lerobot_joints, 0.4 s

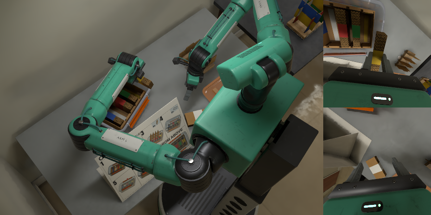R joints 75 54 -119 131 56 -46 56, 345 -162 150, -1 34 -94, 49 -82 -30, 84. L joints 75 15 -100 89 -100 61 -100, 550 -68 184, -1 -28 -96, 9 -96 27, 26. Torso joints 801. Base. Camera -10 584 1749, 22 -35 -91, -80 -60 3
{"right_j1.pos": 74.7, "right_j2.pos": 54.5, "right_j3.pos": -119.2, "right_j4.pos": 130.6, "right_j5.pos": 55.8, "right_j6.pos": -46.5, "right_j7.pos": 55.7, "right_grip.pos": 77, "left_j1.pos": 75.2, "left_j2.pos": 15.2, "left_j3.pos": -99.7, "left_j4.pos": 89.2, "left_j5.pos": -100.1, "left_j6.pos": 61.0, "left_j7.pos": -99.6, "left_grip.pos": 23, "t1.pos": 800.8, "forward.pos": 0.0, "left.pos": 0.0, "turn_left.pos": 0.0}

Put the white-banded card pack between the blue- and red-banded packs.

{"right_j1.pos": 68.0, "right_j2.pos": 46.6, "right_j3.pos": -124.6, "right_j4.pos": 134.5, "right_j5.pos": 38.7, "right_j6.pos": -60.5, "right_j7.pos": 61.4, "right_grip.pos": 77, "left_j1.pos": 77.1, "left_j2.pos": 8.9, "left_j3.pos": -103.3, "left_j4.pos": 79.0, "left_j5.pos": -98.8, "left_j6.pos": 69.6, "left_j7.pos": -99.8, "left_grip.pos": 0, "t1.pos": 800.2, "forward.pos": 0.0, "left.pos": 0.1, "turn_left.pos": 0.0}
